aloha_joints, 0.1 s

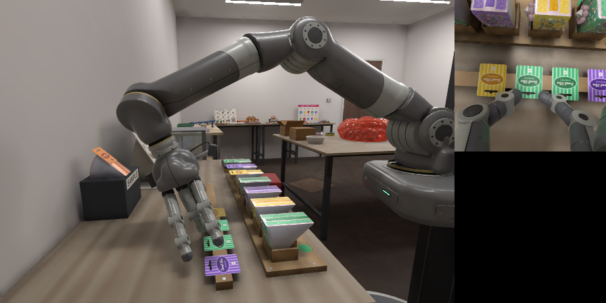R joints -12 52 16 66 -43 106 -114, 601 216 818, -39 -13 -91, -31 95 0, 26, tips 0 -26 176, 30 124 157, 0 23 178, -30 125 157. Torso joints 619. Base. Camera 453 682 1071, 18 -96 -19, -98 -18 -1
[-0.217, 0.915, 0.279, 1.147, -0.754, 1.848, -1.992, 0.17, 0.000, -0.026, 0.176, 0.030, 0.124, 0.157, 0.000, 0.023, 0.178, -0.030, 0.125, 0.157, 0.619, 0.000, 0.000, 0.000]

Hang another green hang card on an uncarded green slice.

[-0.217, 0.915, 0.279, 1.147, -0.754, 1.848, -1.992, 0.07, 0.000, -0.021, 0.176, 0.030, 0.125, 0.157, 0.000, 0.018, 0.178, -0.030, 0.124, 0.157, 0.619, 0.000, 0.000, 0.000]
